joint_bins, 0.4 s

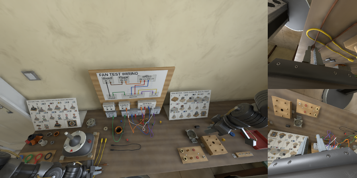R joints 68 89 -71 138 -77 -6 109, 325 -448 352, 17 11 -98, -48 88 1, 28. L joints 40 51 -122 105 4 -18 32, 236 229 25, 11 -51 -85, 98 20 0, 11. Torso joints 921. Base. Camera 133 -6 864, 74 -6 -67, -7 -100 0

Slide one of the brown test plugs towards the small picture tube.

128 128 128 129 127 128 129 66 131 127 121 127 132 129 130 0 128 128 128 128
